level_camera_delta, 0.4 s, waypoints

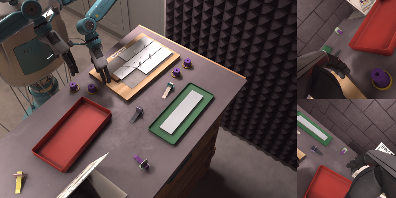R -339 881 866, 0 100 0, 69 0 -73, 96, tips 15 -12 123, 21 106 124, 4 106 125. L -239 1064 965, 1 100 -1, -53 2 85, 65, tips 15 -6 124, 24 -86 126, 6 -86 126. Base. Camera 1130, -3 79 62, 100 3 0

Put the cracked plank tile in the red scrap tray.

R501500500500500500500 L580501549501469500503t500501500i500498500m500498500 B500500500
